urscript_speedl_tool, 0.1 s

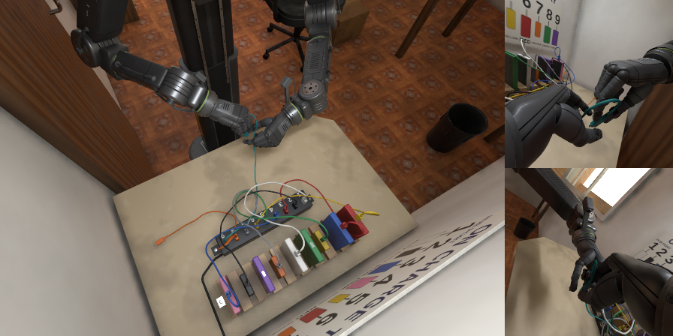R -16 611 403, 29 95 -10, 94 -31 -17, 1, tips 13 30 104, 13 49 105, 6 37 53, -8 35 48, -18 34 43. L -6 627 393, -86 50 6, 16 15 98, 16, tips 12 -19 105, 12 -59 106, 6 -37 61, -8 -34 53, -18 -33 48. Base. Camera 759, 1 90 43, 100 -1 0

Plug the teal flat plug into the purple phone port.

speedl(in_tool([0.000, 0.000, 0.000, 0.00, 0.00, 0.00]), a=5) # right
rq_move(255) # right
set_thumb([0.000, 0.000, 0.000]) # right
set_index([0.000, 0.000, 0.000]) # right
set_middle([0.000, 0.000, 0.000]) # right
set_ring([0.000, 0.000, 0.000]) # right
set_little([0.000, 0.000, 0.000]) # right
speedl(in_tool([0.000, 0.000, 0.000, 0.00, 0.00, 0.00]), a=5) # left
rq_move(196) # left
set_thumb([0.000, 0.000, 0.000]) # left
set_index([0.005, 0.014, 0.001]) # left
set_middle([0.000, 0.000, 0.000]) # left
set_ring([0.000, 0.000, 0.000]) # left
set_little([0.000, 0.000, 0.000]) # left
set_base([0.000, 0.000, 0.00])
